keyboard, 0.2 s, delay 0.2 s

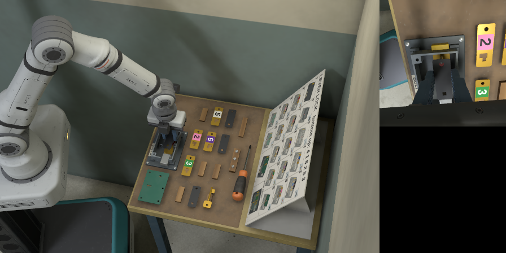R -185 1490 965, -1 100 0, 97 1 -25, 25. Base. Camera 1544, -7 83 55, 100 8 0

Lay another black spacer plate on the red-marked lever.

> f3 x3
